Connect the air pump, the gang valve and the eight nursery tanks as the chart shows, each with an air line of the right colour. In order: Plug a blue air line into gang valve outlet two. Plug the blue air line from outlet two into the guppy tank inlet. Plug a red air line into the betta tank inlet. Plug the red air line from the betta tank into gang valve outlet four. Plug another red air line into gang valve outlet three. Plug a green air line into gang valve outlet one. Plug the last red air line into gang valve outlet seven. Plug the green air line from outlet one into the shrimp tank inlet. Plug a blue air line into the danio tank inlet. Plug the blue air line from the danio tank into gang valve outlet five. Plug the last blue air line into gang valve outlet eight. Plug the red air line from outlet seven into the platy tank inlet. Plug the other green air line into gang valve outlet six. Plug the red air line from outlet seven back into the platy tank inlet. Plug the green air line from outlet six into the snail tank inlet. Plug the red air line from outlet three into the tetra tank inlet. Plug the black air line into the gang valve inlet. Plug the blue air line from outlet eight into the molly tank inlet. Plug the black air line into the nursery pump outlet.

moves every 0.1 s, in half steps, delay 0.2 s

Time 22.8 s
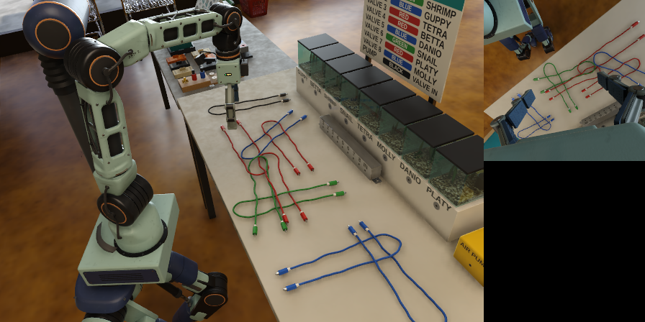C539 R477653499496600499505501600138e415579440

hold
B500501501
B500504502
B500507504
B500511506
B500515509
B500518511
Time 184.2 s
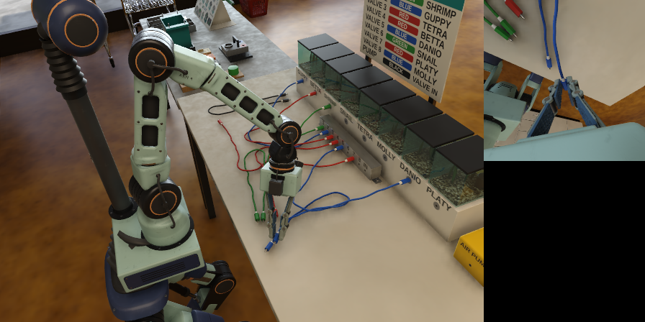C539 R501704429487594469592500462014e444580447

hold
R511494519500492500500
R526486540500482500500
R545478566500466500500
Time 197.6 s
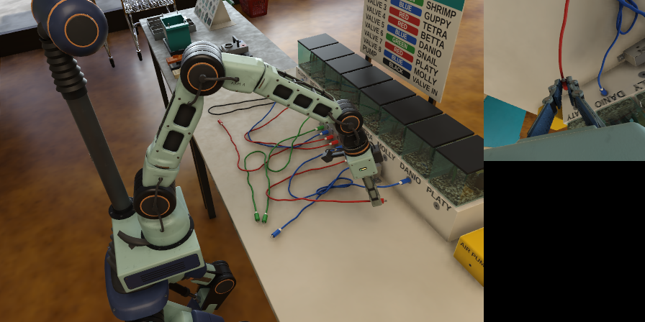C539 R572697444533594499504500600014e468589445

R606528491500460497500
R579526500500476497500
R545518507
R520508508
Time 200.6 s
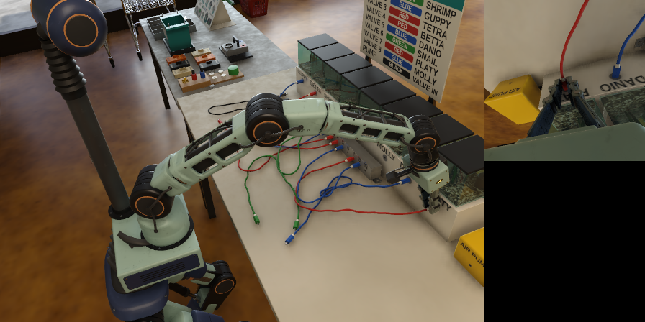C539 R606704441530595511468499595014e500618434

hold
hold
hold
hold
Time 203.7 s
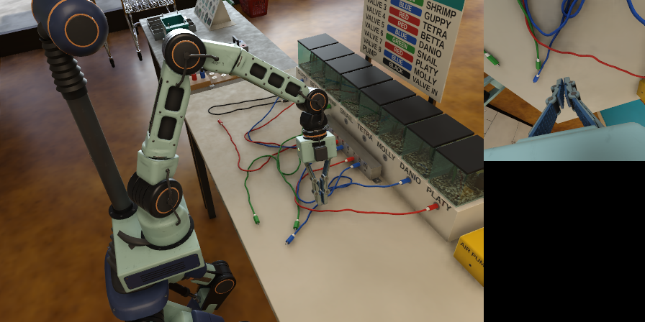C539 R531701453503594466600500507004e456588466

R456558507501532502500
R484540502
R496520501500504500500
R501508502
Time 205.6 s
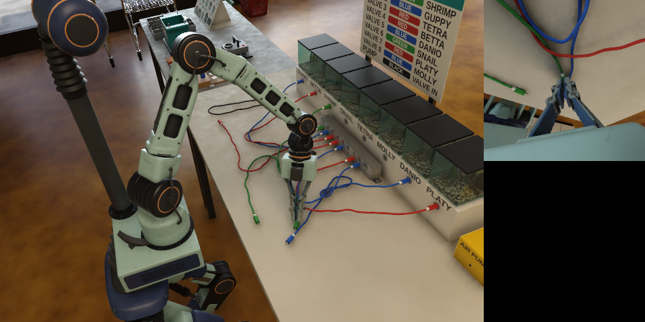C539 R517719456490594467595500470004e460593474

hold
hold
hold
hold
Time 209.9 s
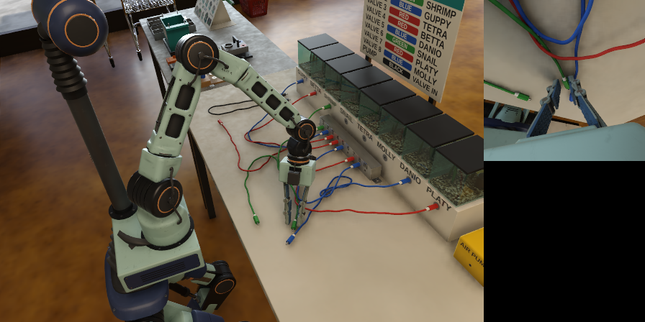C539 R515723457487594468593500463022e462595476

R500500500
hold
hold
hold
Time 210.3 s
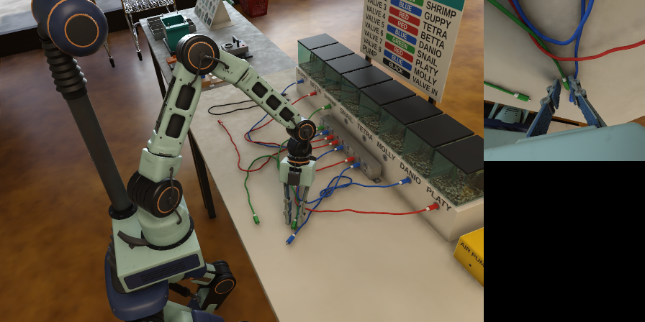C539 R515723457487594468593500463022e462595476

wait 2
R498500501500500500479
hold
R501492504
R503480508
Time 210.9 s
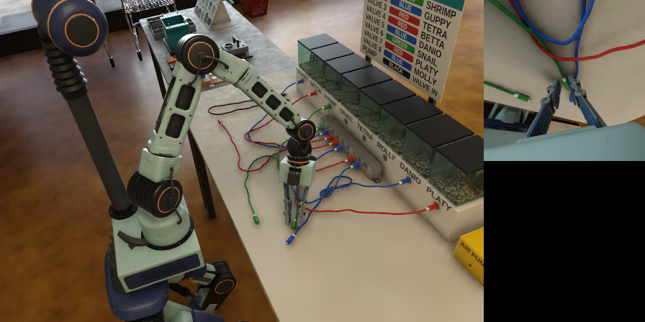C539 R515723457487594468593500463019e462595476

R504464512
R506452515
R507448520
R507448520
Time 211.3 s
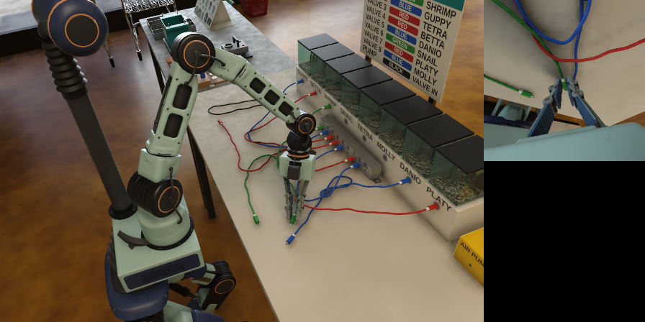C539 R515718459488594468593500463014e460593475

R507446520500502500500
R506450518
R503470510
hold
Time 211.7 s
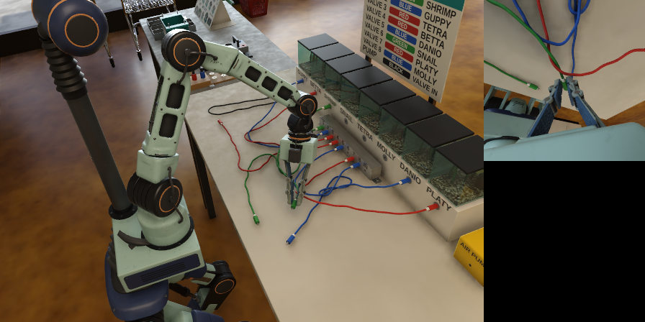C539 R517706463488594468593499463014e455590472

R500500500
hold
R501498502500498500500
R509492516500490500500
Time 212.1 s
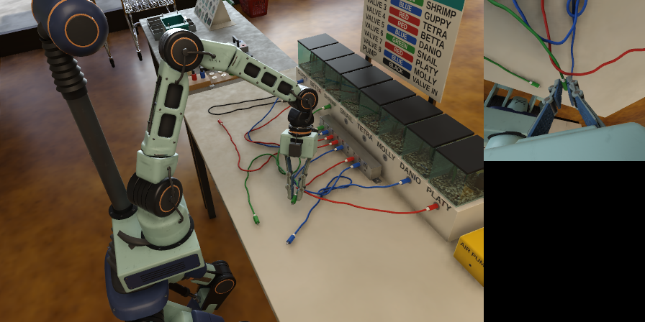C539 R517704464488594468593500463014e454589471

R517486534500480500500
R527478555500462500500
R535474570500446500500
R536478575500438500500
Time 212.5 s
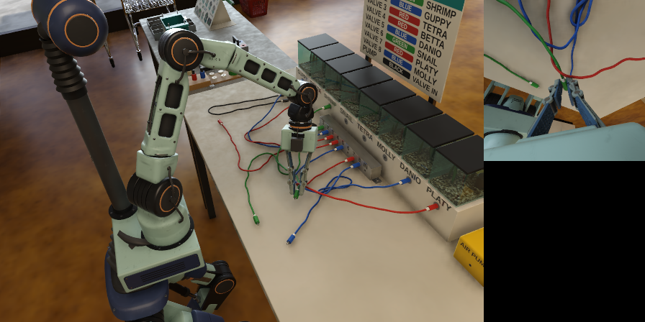C539 R520701469491594467596500473014e454589472

R534484572500436500500
R533488567502432499500
R531492564502432499500
R530496562503432500500
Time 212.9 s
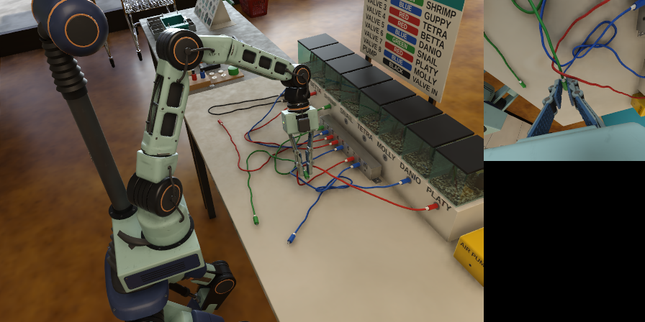C539 R528697484507594466598500520014e453590475

R529498561503432500500
R529502561502432499500
R529506561502432499500
R529510561502430499500
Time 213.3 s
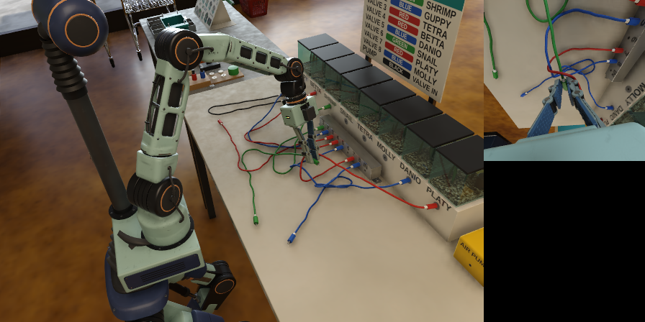C539 R535696497522594474576500565014e452590475

R529512561503432500500
R528516566503430500500
R530524567503430500500
R531536564503432500500
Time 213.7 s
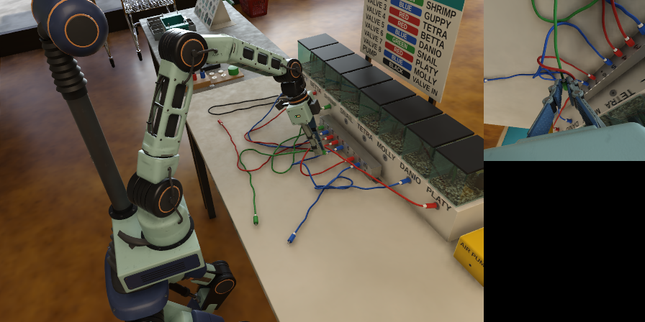C539 R542698509532594488534500594014e455591474

R534546564503434500500
R539560555503440500500
R546566541503452500500
R537556525504470499500
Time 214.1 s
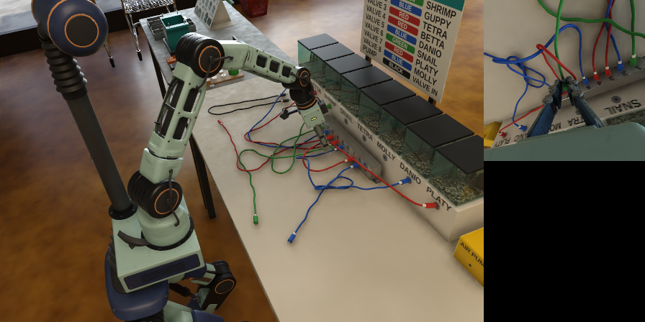C539 R550707521534594503486501599014e464595475

R522536517
R507518510
R501510509
hold
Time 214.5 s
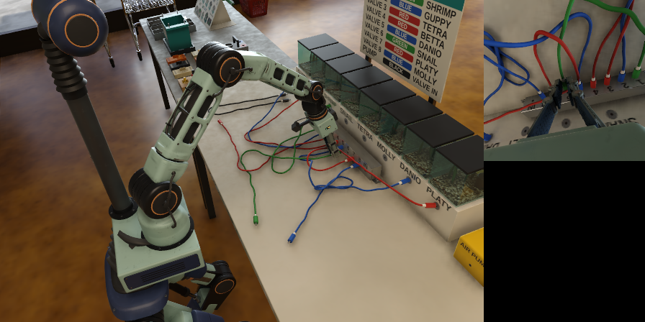C539 R558717525533594510469500595014e475602475

hold
hold
hold
hold
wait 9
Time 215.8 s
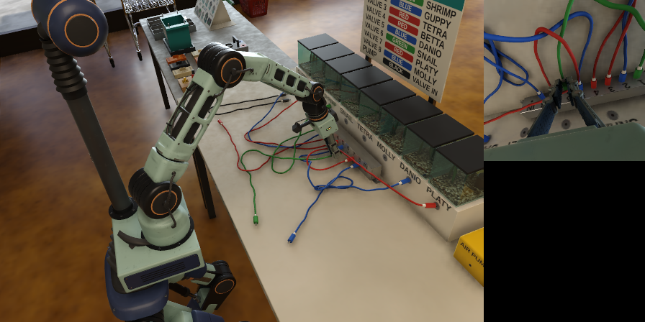C539 R558718525533594511469500595014e476603475

hold
hold
hold
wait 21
R498502504
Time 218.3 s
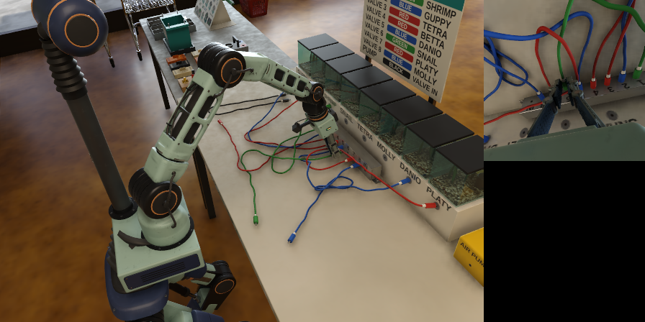C539 R558718525533594511469500595014e476603475

R501504504
R503506505
R506508505
R506506505500498500500
R506506505
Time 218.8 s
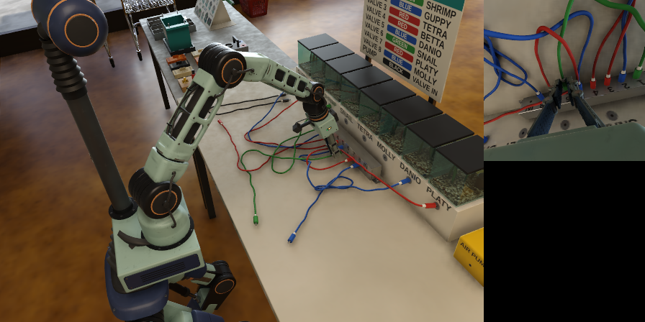C539 R558718525533594511469500595014e476603475

R506506505
R508506504
R508506504
R508506504501500502500
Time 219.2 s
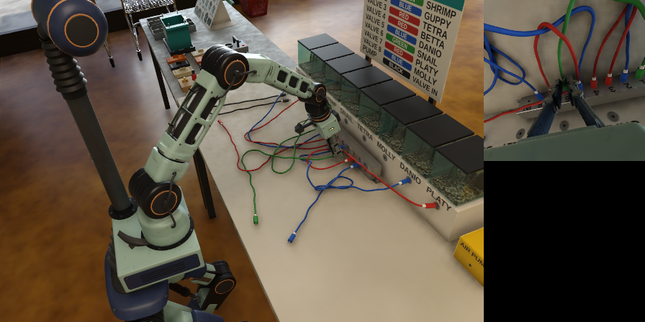C539 R560719526533594511468500595014e478605476

R509504506
R509500506
R509500506
R510502507
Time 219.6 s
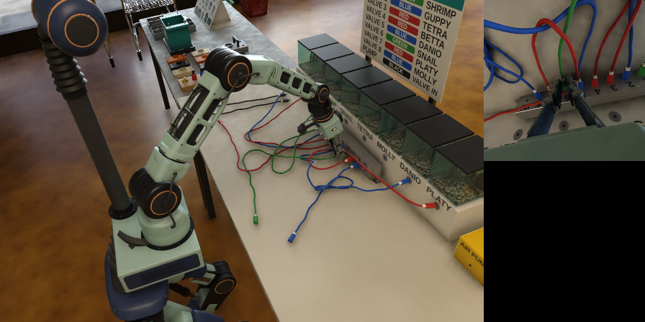C539 R563720526532594511467500595014e479607476

R513502511
R513500511
R516500513
R519500513
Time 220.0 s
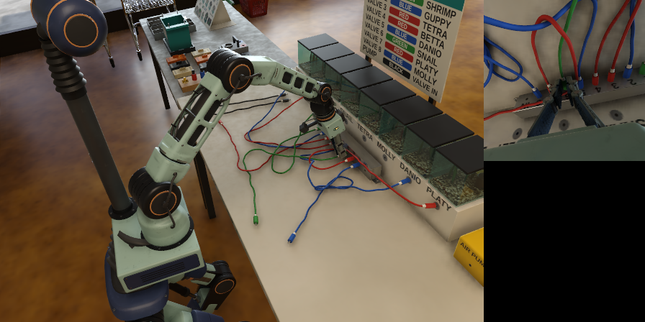C539 R564720526532594510468500595012e480608476

R522500514
R501502502500500500500
R500502503502500496500
hold
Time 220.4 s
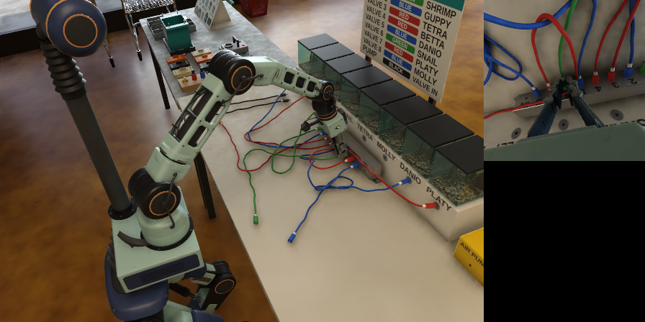C539 R564719527530595510468501595012e482609477

R498502504
R498502504501500502500
hold
hold
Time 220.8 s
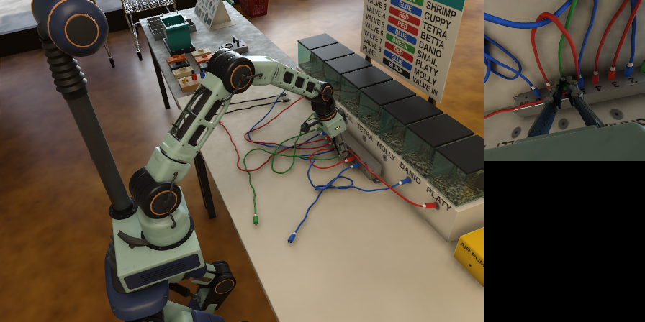C539 R565719527532594510468501595012e481608477

R499502506502500499500
R505500507
R510500507
R514500510
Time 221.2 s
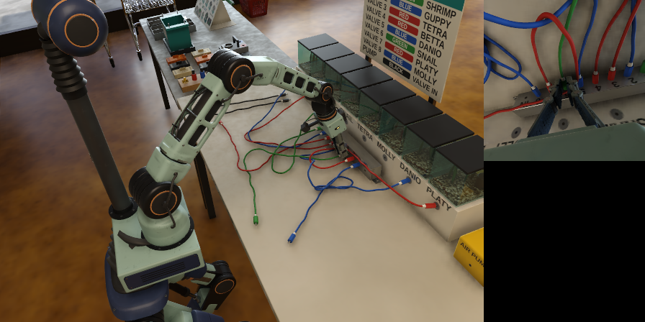C539 R565720527532594510468501595012e481608477

R517500510
R521500512505500497500
R524498513
R528498515
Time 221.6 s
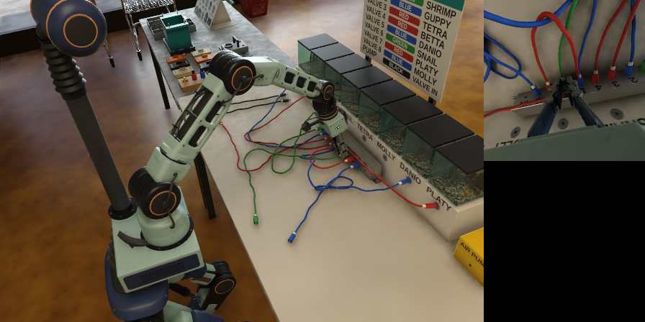C539 R565719527531595509468501595012e482609477

R533498516
R501504502500500500500
hold
hold
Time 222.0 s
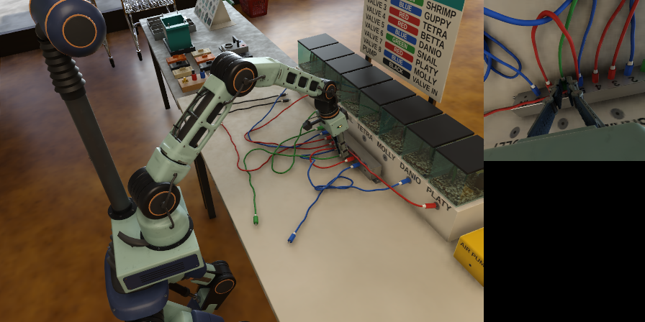C539 R566719527529595509468501595013e483611477

hold
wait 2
R500504500
R500504500501500502510
R499504498501502502508
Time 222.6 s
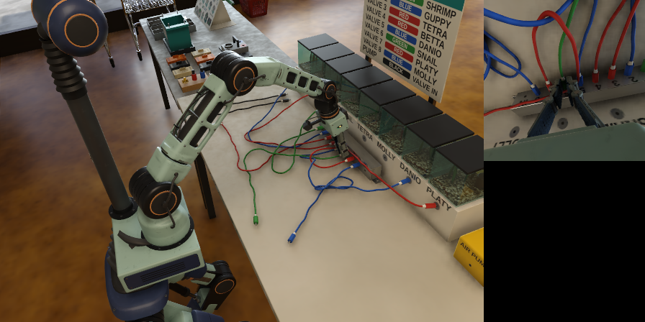C539 R566719527530595509467501594012e482610477

R499502498500502500500
R500502500
R500500500
R496492498
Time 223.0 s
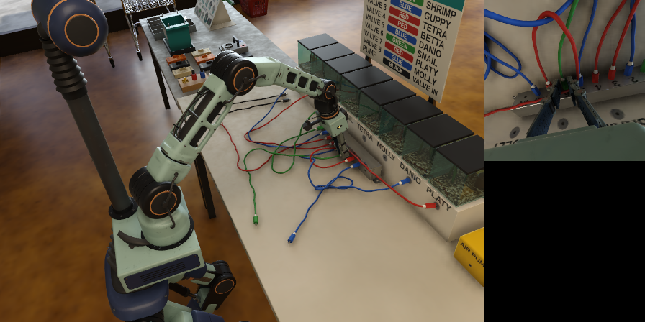C539 R566719527530595509467501594019e482610477

R492482496
R485470493
R483462490501504502500
R478456486500508503500
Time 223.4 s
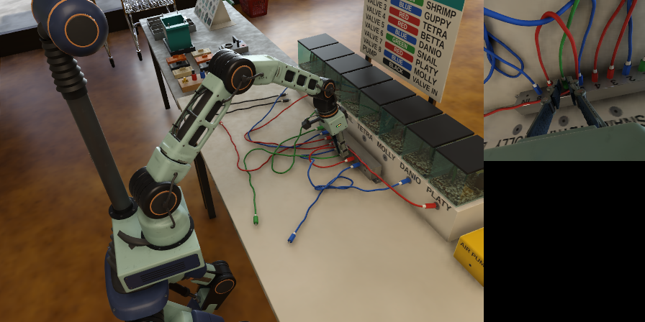C539 R564717526529595509468501595019e481608476

R474450481500510503500
R471444476501512504500
R466442470499516506500
R463444465499518506500
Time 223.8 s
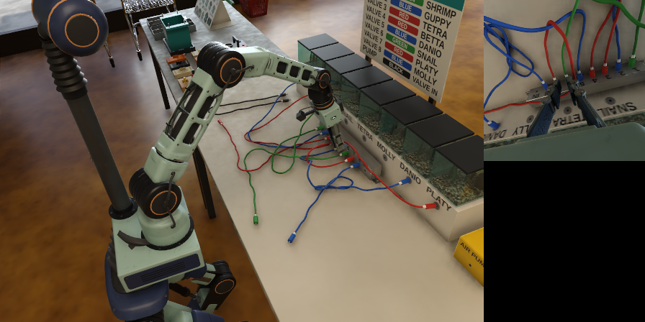C539 R559706523529595508473500596019e476602473

R460450465499520506500
R463460462499518506500
R468472469499514506500
R477482477498510504500
